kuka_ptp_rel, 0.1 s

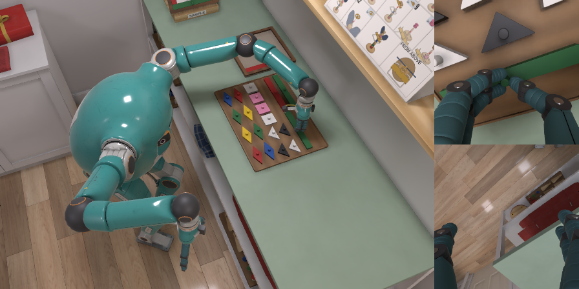R joints 37 124 8 91 -56 104 106, 407 -452 247, 0 0 -100, 0 100 0, 126, tips 0 -75 146, 12 74 147, -12 74 147. L joints 123 55 -96 63 -71 83 135, 648 223 32, -1 0 -100, -24 97 0, 2, tips 0 12 145, 12 -8 147, -12 -8 147. Torso joints 372. Base. Camera 620 -884 1443, -16 54 -82, 96 26 -1

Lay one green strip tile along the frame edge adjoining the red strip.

L: PTP_REL {A1 1.11, A2 0.57, A3 -0.75, A4 0.39, A5 0.77, A6 0.39, A7 -0.16}
L: GRIP(0.2)
L: SET_thumb({thumb_x 0.0, thumb_y -1.1, thumb_z -0.1})
